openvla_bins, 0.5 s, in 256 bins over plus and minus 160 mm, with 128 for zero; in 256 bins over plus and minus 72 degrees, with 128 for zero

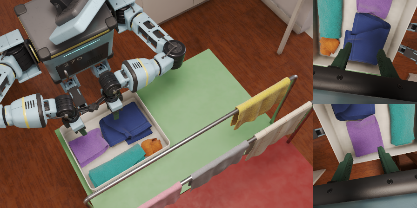R -321 100 1519, 12 43 89, 50 75 -43, 53. L -190 34 1551, -5 54 84, -51 -74 44, 54. Base. Camera 2372, -4 -49 -87

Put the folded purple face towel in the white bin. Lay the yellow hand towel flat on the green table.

128 128 128 128 128 128 124 128 128 128 128 128 128 125 129 185 128
